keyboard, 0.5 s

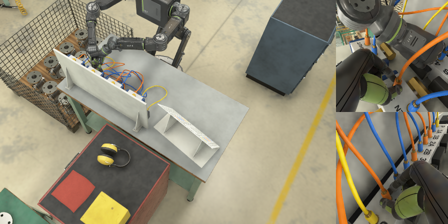R -468 1689 1162, -51 74 -45, 82 26 -51, 3, tips 22 32 124, 18 55 125, 6 45 63, -10 43 56, -22 41 51. L -427 1526 1144, -27 65 -71, 80 -26 -54, 0, tips 19 -36 124, 17 -58 125, 7 -45 63, -10 -43 56, -22 -42 51. Base. Camera 2550, 3 88 48, 100 -3 0

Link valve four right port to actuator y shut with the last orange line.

R> d8 f1 w12 x3 thumb -1 -6 3 index -1 6 4 L> d4 f2 w6 x1 thumb -1 6 4 index -1 -5 4 B 1 0 0.0
